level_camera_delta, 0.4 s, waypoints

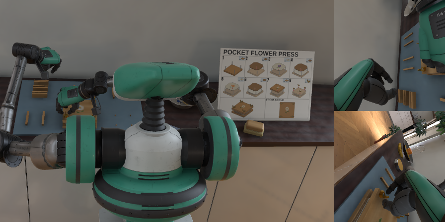R -246 1108 1415, -16 91 39, -97 -7 -23, 4, tips 15 32 124, 16 61 125, 7 43 73, -10 39 64, -22 39 57. L -323 1000 1508, -19 90 40, -74 14 -66, 5, tips 15 -33 124, 15 -61 126, 6 -43 74, -10 -40 66, -21 -39 60. Base. Camera 1184, 7 60 80, 99 -12 0

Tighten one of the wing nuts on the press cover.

R514477501494508499512t500492500i499508500m499501501r500501501l500500502 L508509495498502495495t500493498i502508498m500500499r500500499l500500499
